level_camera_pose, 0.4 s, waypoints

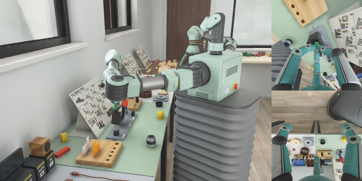R 413 352 1719, -1 100 0, -68 0 -73, 142, tips 0 -82 147, 71 41 147, -71 41 147. L -123 436 1201, -4 100 5, -98 -5 22, 9, tips 0 11 147, 11 -6 147, -12 -7 146. Base. Camera 670, -1 30 95, 100 2 0
R603588680499600500432500427142t500500500i500500500m500500500 L469609550496600505402495522009t500500500i500500500m500500500 B500500500

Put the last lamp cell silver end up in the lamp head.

R603588679 L469611550496600506402495522000t500493497i490505495m509504496
